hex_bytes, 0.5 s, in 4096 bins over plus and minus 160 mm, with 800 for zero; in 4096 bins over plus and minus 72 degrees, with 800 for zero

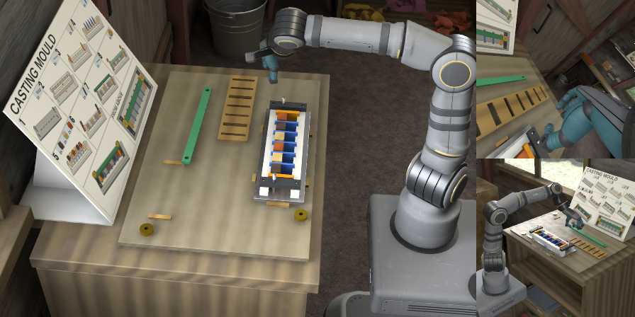R 58 973 1292, -1 100 1, -20 -1 98, 20, tips 14 17 90, 14 61 91, 5 36 63. Base. Camera 1112, -1 69 73, 100 1 0

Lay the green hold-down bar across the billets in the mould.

A018B182080680F5DFCE880381E7F68117CF7E68008007E8800800800
